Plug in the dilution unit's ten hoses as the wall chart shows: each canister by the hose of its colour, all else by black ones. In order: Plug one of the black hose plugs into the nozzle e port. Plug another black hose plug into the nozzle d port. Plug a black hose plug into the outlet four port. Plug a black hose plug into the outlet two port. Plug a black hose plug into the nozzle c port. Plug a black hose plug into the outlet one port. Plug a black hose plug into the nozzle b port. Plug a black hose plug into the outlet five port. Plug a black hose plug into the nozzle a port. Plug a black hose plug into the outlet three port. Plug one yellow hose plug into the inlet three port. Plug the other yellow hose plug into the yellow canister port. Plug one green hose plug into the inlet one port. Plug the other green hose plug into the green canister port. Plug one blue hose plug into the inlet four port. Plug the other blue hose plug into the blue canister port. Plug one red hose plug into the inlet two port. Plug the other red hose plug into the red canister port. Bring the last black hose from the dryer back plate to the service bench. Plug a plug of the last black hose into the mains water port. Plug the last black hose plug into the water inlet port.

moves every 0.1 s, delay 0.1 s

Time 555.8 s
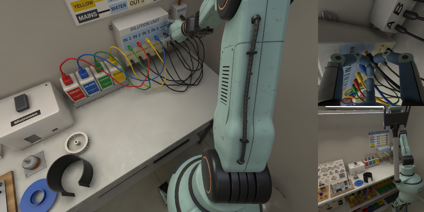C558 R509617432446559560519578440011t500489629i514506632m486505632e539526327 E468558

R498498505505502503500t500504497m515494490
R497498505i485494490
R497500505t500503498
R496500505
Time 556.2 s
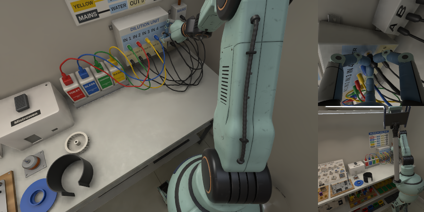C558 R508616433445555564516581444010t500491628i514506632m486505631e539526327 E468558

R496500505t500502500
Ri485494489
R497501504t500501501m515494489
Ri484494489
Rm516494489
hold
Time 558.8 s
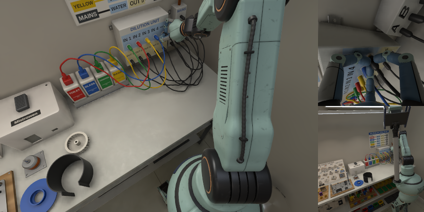C558 R507616435445554564516581444011t500491628i513507632m486506632e539527328 E468558

Rt500498500i502501500m498501500
Rt500495500i504501500m497502500
Rt500494502
R499501502500500500500i502501500m499501500
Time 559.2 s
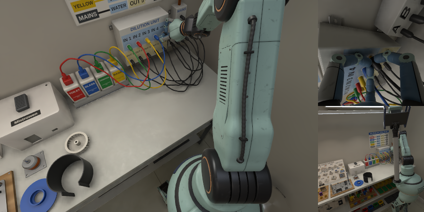C558 R507616435445554564515582444012t500493626i515508632m484507632e539527328 E468558

Rt500494504
Rt500493504
R499500500503500501500t500492505
R501501496511501502500t500491505
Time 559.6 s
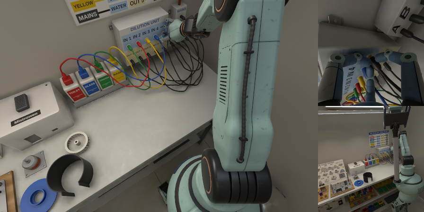C558 R507616435445554564515582445015t500491625i517508632m483508632e539527329 E468558

R503502493516502503500t500493504
R505503491517502503500
R506503490518503503500t500499501i500501500m500502500
R505503491518503503500m500503501
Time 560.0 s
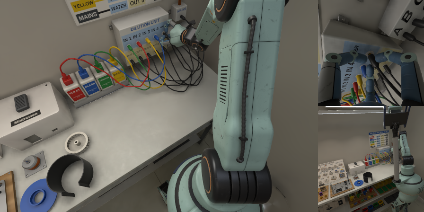C558 R508617433445537575511592462020t500482631i517509632m483507632e540528329 E468558

R505503491518502503500t500499501
R505503491518502503500t500499501m499503501
R504503492515502503500t500499501i500500501m499503501
hold
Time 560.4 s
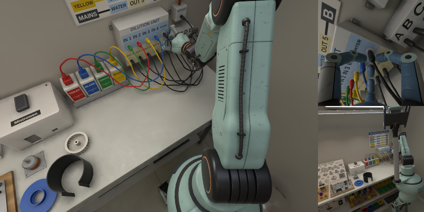C558 R511617429447514584506599487022t500481632i517509632m484509632e540533334 E468558

hold
R500500500m500499500
hold
hold
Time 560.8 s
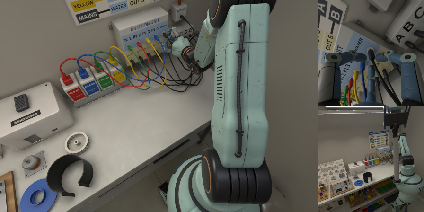C558 R511617428447507585504600494023t500481632i517509633m483511633e540535336 E468558

hold
Rt500505501i495497500m505497500
hold
hold
Rt500504500i495497500m505497500
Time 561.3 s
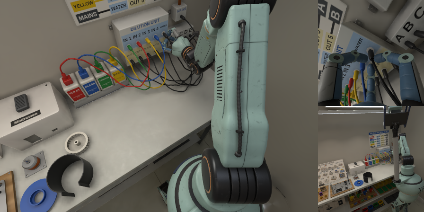C558 R511617428447507585504600494015t500485633i513507633m487508633e540535336 E468558

Rt500505500i495497500m505497500
Ri495497500
Rt500505499i495497499m505497499
Rt500505500i494497499m506497499
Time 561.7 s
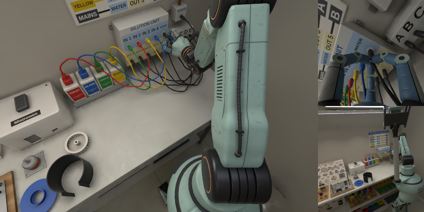C558 R511617428447507585504600494006t500490633i509505634m490506634e540535336 E468558

R499500501t500505500i494497499m506497499
R498500503t500505500i498500499m502500499
R497500506t500506499
R495500508t500503498i496499497m504499497
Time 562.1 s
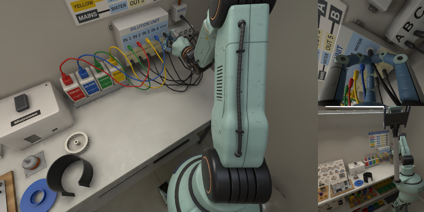C558 R511617428447507585504600494001t500495633i509504634m491504634e540535336 E468558

R494500508t500503497i492496495m508496495
R493499510t500505495i488493492m512493492
R493499512t500507495i486492491m514492491
R492500513
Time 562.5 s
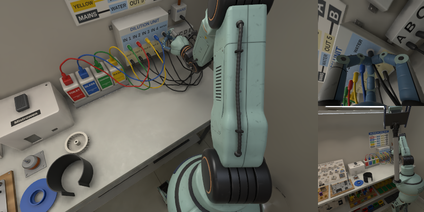C558 R509617431447508585504600493000t500496631i508504632m491505632e539536337 E468558

R492501513
R492500513
R491500514
R491500514
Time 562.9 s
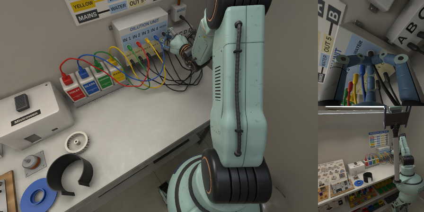C558 R508617432447508585504600493000t500496631i508504632m491505632e538536338 E468558

hold
hold
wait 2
R496500506t500506496i488493493m513493493
R501500499t500498499i495498497m505497497
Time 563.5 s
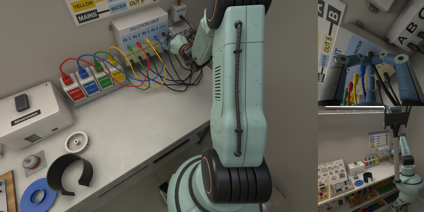C558 R509617432447508585504600493000t500496631i508504632m491505631e538536338 E468558

R502500498t500488502i505504500m495503500
R501499498t500483503i510507501m491506501
R502499497t500484503i511508501m490507501
R503500496t500492500i509506501
